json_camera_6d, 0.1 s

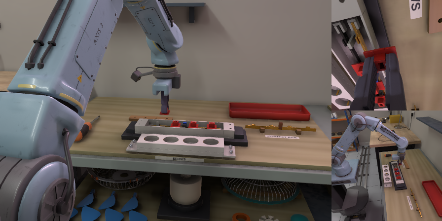R -1 -11 922, 1 95 31, 17 -31 94, 11. Base. Camera 367, -1 -95 -32
{"arm": {"position": [-0.001, -0.011, 0.922], "rotation": [-0.986, -0.045, 0.161, 0.167, -0.305, 0.938], "gripper": 0.011}, "base": [0.000, 0.000, 0.000]}

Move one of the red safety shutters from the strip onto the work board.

{"arm": {"position": [0.018, 0.008, 0.960], "rotation": [-0.987, -0.041, 0.153, 0.158, -0.312, 0.937], "gripper": 0.000}, "base": [0.000, 0.000, 0.000]}
